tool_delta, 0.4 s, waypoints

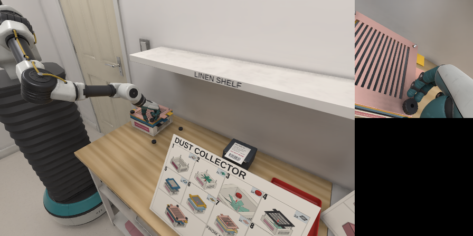R -147 532 796, 0 100 -1, 78 1 63, 31, tips 15 24 124, 23 70 125, 7 70 125, -10 40 66, -21 39 60. Base. Camera 647, -1 55 83, 100 1 0

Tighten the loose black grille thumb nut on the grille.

R498501500500500448501t500499500i500500500l500500500 B500500500
